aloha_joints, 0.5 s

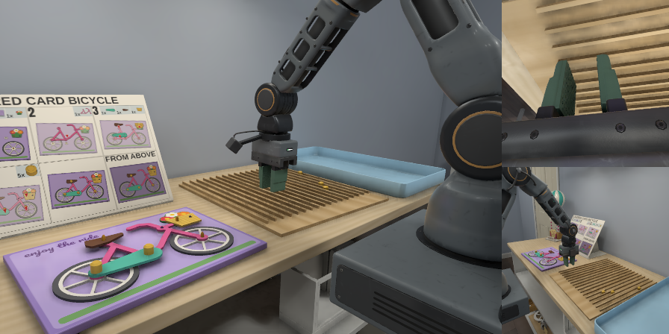R joints -7 22 118 1 39 -82, 451 47 78, 0 1 -100, 100 -4 0, 26. Torso joints 465. Base. Camera -81 584 291, 73 -65 -23, -66 -75 2
[-0.115, 0.392, 2.067, 0.017, 0.680, -1.430, 0.28, 0.465, 0.000, 0.000, 0.000]

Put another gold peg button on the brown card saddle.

[0.199, 0.444, 1.982, 0.008, 0.712, -1.701, 0.28, 0.465, 0.000, 0.000, 0.000]
